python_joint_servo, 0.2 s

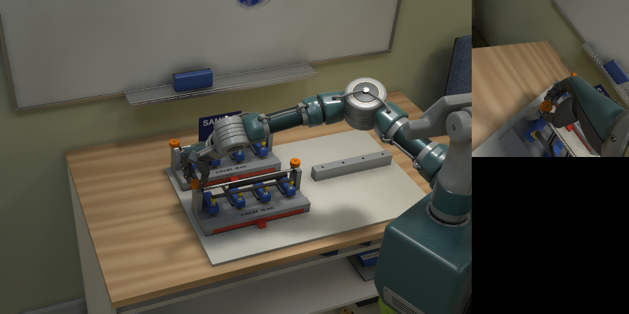R joints 103 8 -111 71 72 -61 72, 681 77 120, 0 -1 -100, 100 1 0, 19, tips 14 28 125, 24 62 126, 6 62 124, -10 43 56, -22 42 51. Torso joints 566. Camera -320 953 1197, 56 -57 -60, -69 -72 4
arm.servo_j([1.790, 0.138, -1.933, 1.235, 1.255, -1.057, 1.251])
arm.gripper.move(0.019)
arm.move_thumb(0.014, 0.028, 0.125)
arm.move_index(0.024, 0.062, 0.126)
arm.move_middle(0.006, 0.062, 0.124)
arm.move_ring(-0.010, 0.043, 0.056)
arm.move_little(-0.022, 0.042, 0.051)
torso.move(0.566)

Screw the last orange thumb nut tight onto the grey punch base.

arm.servo_j([1.805, 0.091, -1.959, 1.203, 1.266, -1.132, 1.394])
arm.gripper.move(0.004)
arm.move_thumb(0.018, 0.045, 0.120)
arm.move_index(0.022, 0.053, 0.123)
arm.move_middle(0.006, 0.057, 0.122)
arm.move_little(-0.021, 0.042, 0.051)
